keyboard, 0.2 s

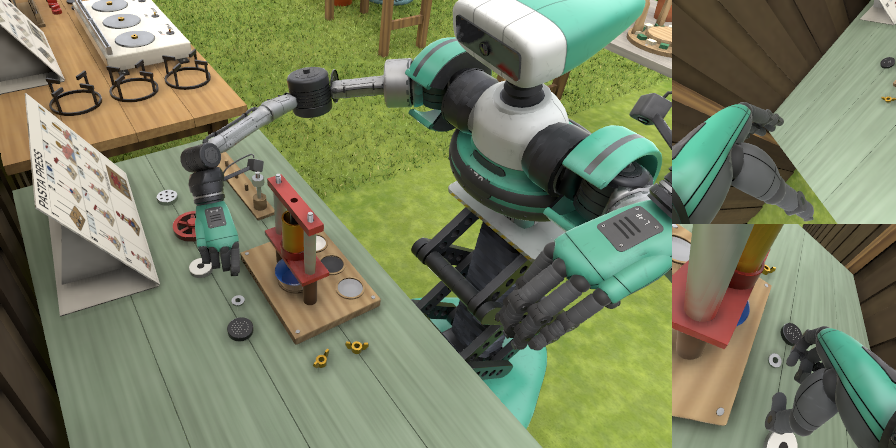R -190 775 734, 0 100 0, 35 0 -94, 22, tips 17 21 106, 17 72 107, 6 43 74, -10 40 66, -21 39 60. L 239 407 334, 0 100 0, 97 0 23, 96, tips 15 12 123, 21 -106 124, 4 -106 125, -13 -107 122, -28 -104 102. Base. Camera 1592, 2 67 74, 100 -3 0

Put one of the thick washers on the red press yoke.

R> d6 f19 s28 q7
